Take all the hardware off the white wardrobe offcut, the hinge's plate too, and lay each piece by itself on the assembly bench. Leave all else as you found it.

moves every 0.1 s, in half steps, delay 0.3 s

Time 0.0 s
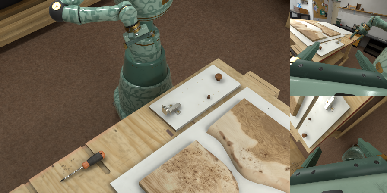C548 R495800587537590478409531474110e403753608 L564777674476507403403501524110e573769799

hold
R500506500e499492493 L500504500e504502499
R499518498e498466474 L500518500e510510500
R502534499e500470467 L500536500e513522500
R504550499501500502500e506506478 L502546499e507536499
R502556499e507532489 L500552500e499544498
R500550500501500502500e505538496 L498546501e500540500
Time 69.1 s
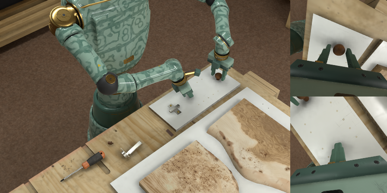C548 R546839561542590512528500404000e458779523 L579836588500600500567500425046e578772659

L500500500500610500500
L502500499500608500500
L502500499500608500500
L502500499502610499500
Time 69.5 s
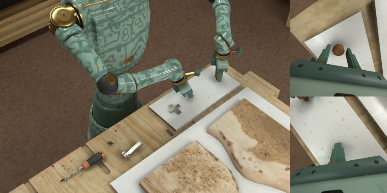C548 R546839561542590512528500404000e458779523 L579836588500600500489500401046e579768658

L501500502502610499500
L500500500500608500500
L502500499500608500500
L502500499501608502500
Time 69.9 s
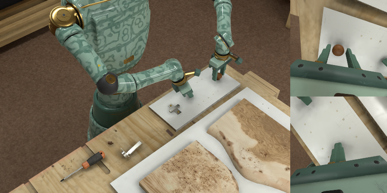C548 R546839561542590512528500404000e458779523 L579836588500600500426500433046e581764658

L502502499501608502500
L502502499500608500500
L502500499500610500500
L501500502502610499500
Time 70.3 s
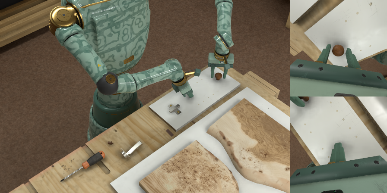C548 R546839561542590512528500404000e458779523 L579836588500600500402500520046e581760657

L503500500502610499500
L502500499503608500500
L502500499503608500500
L500500500500608500500
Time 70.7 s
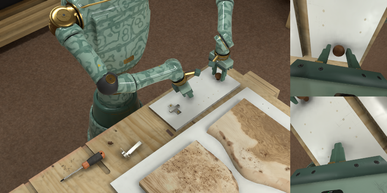C548 R546839561542590512528500404000e458779523 L579836588500600500449500586046e582757656

L500500500500602500500
L503500500500562500500
L502500499501520502500
hold
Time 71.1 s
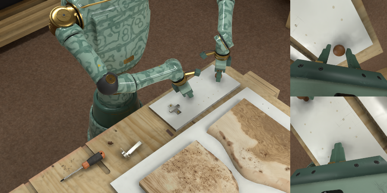C548 R546839561542590512528500404000e458779523 L579836588500600500530500595046e583754655

hold
hold
L500502500500500500460
L500502500500500500460
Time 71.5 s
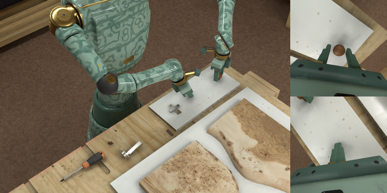C548 R546839561542590512528500404000e458779523 L579836588500600500555500583046e583753654

L500500500500500500465
hold
L500500500500476500500
L500498500500430500500
L500498500500400500500
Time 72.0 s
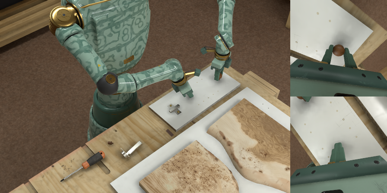C548 R546839561542590512528500404000e458779523 L579836588500600500555500583032e583753654

L499496498498392501500
L499496498497392500500
L499496498497390500500
L499496498497390500500
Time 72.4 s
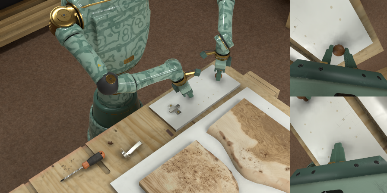C548 R546839561542590512528500404000e458779523 L579836588500600501513499599032e582755655

L499496498497390500500
L499496498497390500500e499508506
L500496497497392500500
L500496497497392500500
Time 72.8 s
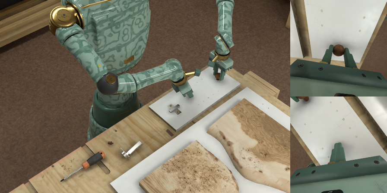C548 R546839561542590512528500404000e458779523 L579836588500600501444499583032e582758656

L500496497497392500500
L500496497499390498500
L500496497499390498500
L500496497499392498500
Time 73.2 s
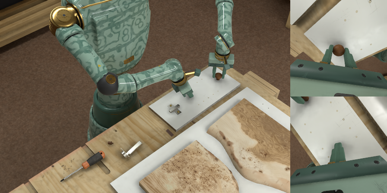C548 R546839561542590512528500404000e458779523 L579836588499600501400499504032e581761657

L500496497499390498500
L500496497499392498500
L499496498499390498500
L499496498500392500500
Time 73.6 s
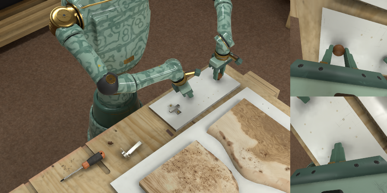C548 R546839561542590512528500404000e458779523 L579836588499600501430500428032e580765658

L499496498498392501500
L499496498498390501500
L499496498498390501500
L499498498498392501500
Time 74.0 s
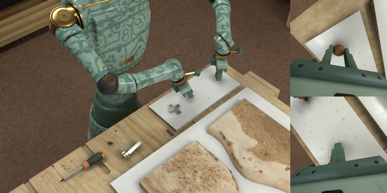C548 R546839561542590512528500404000e458779523 L579836588500600501506501400032e579769658

L500500500500392500500
L498502501500392500500
L500502500500392500500
L500502500500416500500
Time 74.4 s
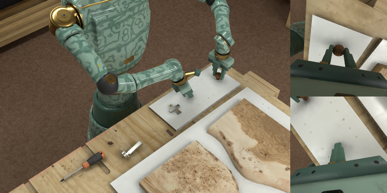C548 R546839561542590512528500404000e458779523 L579835588500600500572500430032e578773659

L500502500500460503500
hold
L498500501500500500500
hold
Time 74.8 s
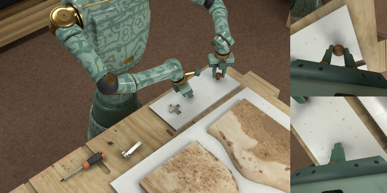C548 R546839561542590512528500404000e458779523 L579835588501600500600499509032e576778659

hold
R499468498500496503500 L499482498
R496424498499494506540 L499458498
R485408491496494505540 L500432500
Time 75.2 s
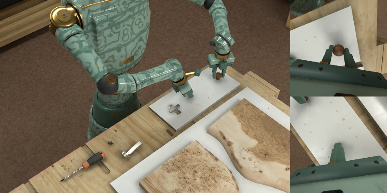C548 R546839561542590512528500404000e458779523 L580835588501600500599499514032e575778660

R471422482496492505540 L492422499500504500500
R452450464498492504516 L461450479501516502500
R434474448499492506500 L431486457501528502500
R420488436499494506500 L418500447502536499500
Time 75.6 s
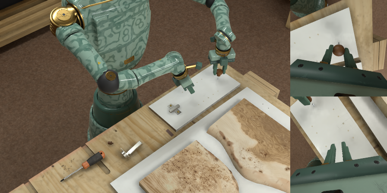C548 R545827560539591512531499405034e459770519 L580827588500600500599500513032e577774660

R413496434498494507500 L415502447500536500500
R411498435496492505500 L415502450500536500500
R413498434496492505500 L416502451500536500500
R412500432498492507500 L417500448498536501500
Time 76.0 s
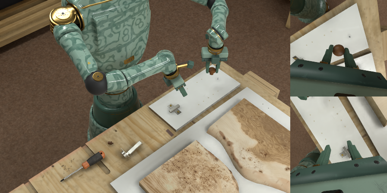C548 R532819549536592513536499407050e447764509 L567821580500600501600500495032e578773651

R412500432498492507500 L417500448498536501500
R410498433498494507500 L415502450500536500500e478486423
R411498435498494507500 L415502450500536500500e474482421
R413498434499492506500 L418500450498534501500e467488425
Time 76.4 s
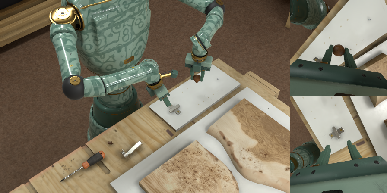C548 R513819534532594513541498409050e428761501 L549821569500600501595500468032e575774635

R412500432499492506500 L418500450498534501500e462484425
R412498432496492505500 L417502448500536500500e457482425
R412498432496492505500 L415502450500536500500
R413500434498494507500 L416500451498536501500
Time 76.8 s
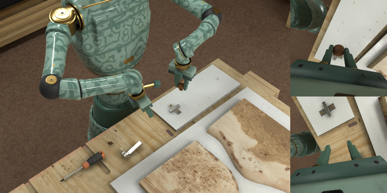C548 R494819519528595513546499411050e408757499 L531822557500600501582500443032e569772618

R414500435498494507500 L418500450498536501500e442480436
R414498435498494507500 L418502450497534500500e435476436
R413498434496494505500 L421504450497534500500
R413498434496492505500 L432516459498530501500
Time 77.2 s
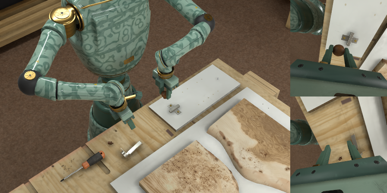C548 R475819504524596513551499414050e391753501 L512822545500600501564501423032e558769601

R413498434498492507500 L448532469500524500500
R416498434498494507500 L471554482498514501500
R417500435496494505500 L489568493498504501500
R416498434496494505500 L497564500
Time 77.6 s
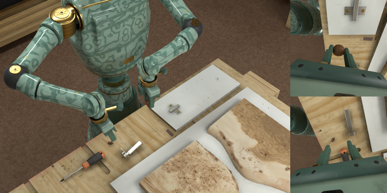C548 R456818489520597512556499417050e378750506 L496824535500600501542501409032e543765589

R419498439496494505500 L501550502
R451498462498496504500 L501528502
hold
hold
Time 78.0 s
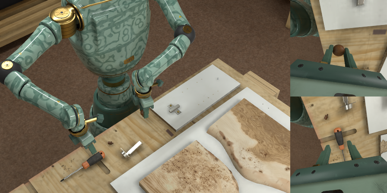C548 R438818474516598511560499420050e372748509 L491837532500600501536501407032e536772588

L501500502
R500500500
hold
L500500500500500500524
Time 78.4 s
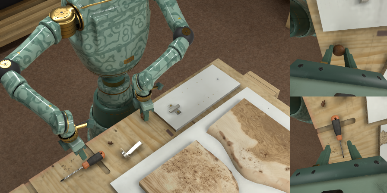C548 R432818469514598511561500421050e371748510 L492841532500600500537500407032e536774588

hold
hold
hold
R501516502 L500492503
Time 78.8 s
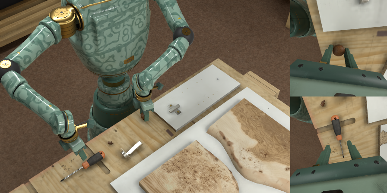C548 R432818469514598511561500421050e371748510 L492841532500600500537501407035e536774588

R505550504 L500482503
R506574505500502500500 L500460500
R506578505 L500430497
R508574507500502500500 L500410500
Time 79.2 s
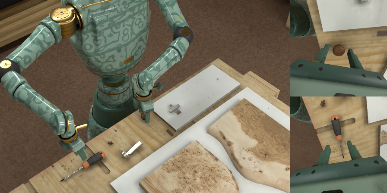C548 R432819469514598510561500421050e371748510 L492841532500600500537501407056e536774588

R506568508 L500404503
R504548505 L498426501
R501520502 L498466501
hold
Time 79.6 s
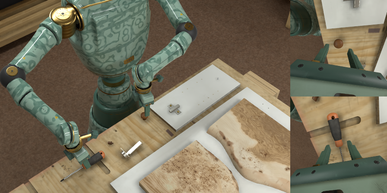C548 R434836470514598511560500420050e375754508 L492827532500600500537500407056e539766587

hold
hold
hold
R501500502500502500460
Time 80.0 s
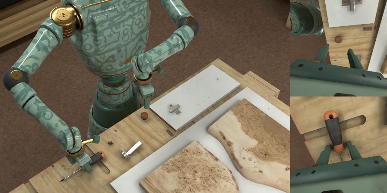C548 R434843470514598511560500420050e377756507 L492817532500600500537500407056e540760585

R501500502500502500460
R500498500500500500460
R498498501500500500473
R498492501
R500460500
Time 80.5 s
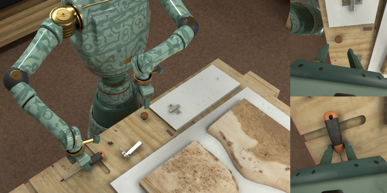C548 R434843470514598510559500419027e377756507 L492817532500600500537500407056e540760585

R501430502
R500448503
hold
hold
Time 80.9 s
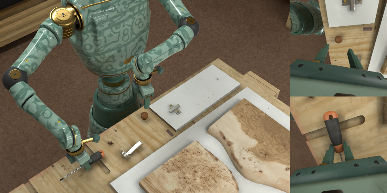C548 R434841471514598511559500419027e376755508 L492817532500600500537501407056e540760585

hold
R502452503509498488500 L513464513500516500500
R507410509517498476500 L525428526500532500500
R518404519522498473500 L532414531500538500500
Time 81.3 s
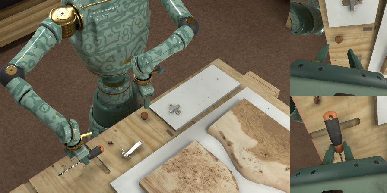C548 R434833471514598511559500419027e374753508 L492817532500600500537500407056e540760585

R531418529523498472500 L532416531500538500500
R548438546522498470500e491488505 L531416529502536499500
R564458562522498470500 L531416529502536499500
R571468572523500472500 L532416531502538499500
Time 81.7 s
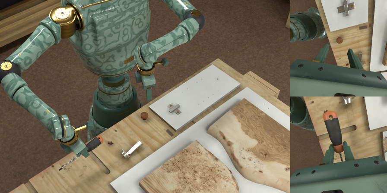C548 R436819473527594521560500420027e370750510 L496805536500600500518500402056e547752588

R576472578523500472500 L532414531501538502500
R579474578522498470500 L532414531501538502500e526446530
R577474577522498470500e509510495 L528420529502544499500
R577476577522498470500e511508494 L516452518502566499500
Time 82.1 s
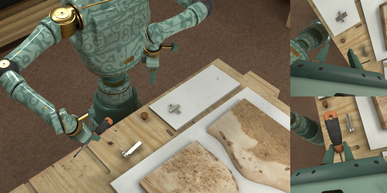C548 R449808485546581536561501421027e369749511 L503787543500600500490500400056e554738593

R577478577522500470500 L506482508502592499500
R576486578522500470500 L501498502502604499500
R575486576522498470500 L500498500500604500500
R576488578522498470500 L501500502500604500500
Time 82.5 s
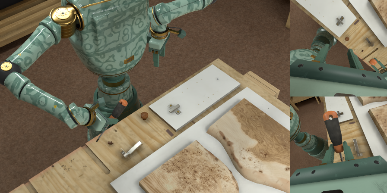C548 R466803502560563549563501422026e371751510 L508772548500600500454500411056e558726599

R575492576522500470500 L501498502502604499500
R575494576523500472500 L500498500502606499500
R573498575523500472500 L498498501500606500500e500492503
R573500575521500471500 L498498501500604500500
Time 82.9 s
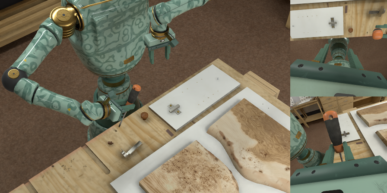C548 R482800518571539559564501423026e377757507 L508772548500600500404500471056e558722600

R573500575521500471500e560576509 L501500502500596500500
R573500575522500470500e565584518 L501500502500560500500
R567502570520500474500 L500498500500520500500
R542500544513500485500
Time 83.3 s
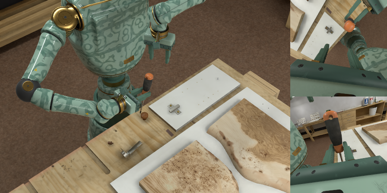C548 R498800535576513564564501424026e387771507 L508771548500600500413500549056e557719601

R514498515505502494500
R500500503
L498500501
L501506502
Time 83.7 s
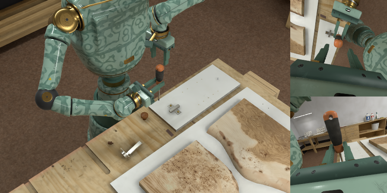C548 R511800548576491565565500424026e399786511 L509772548500600500429500571056e557718601

L501530502
L500556500
L502568499
L502568499
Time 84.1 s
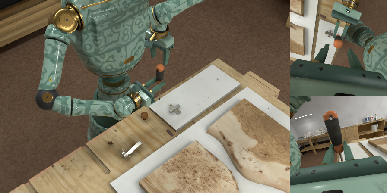C548 R511800548576490564564500424026e399787512 L508772548500600500429500570056e557718601

L502562499
L503552500
L501532502
hold
